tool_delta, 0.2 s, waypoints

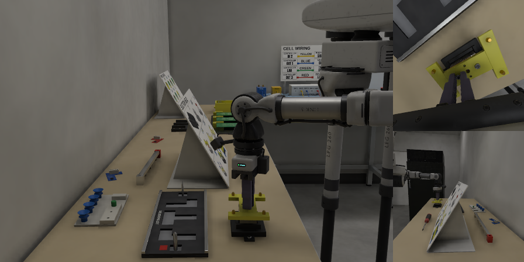R 113 362 871, 0 100 -1, 38 1 93, 10. Base. Camera 436, 0 21 98, 100 2 0

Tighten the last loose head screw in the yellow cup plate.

R500500500500500554491 B500500500
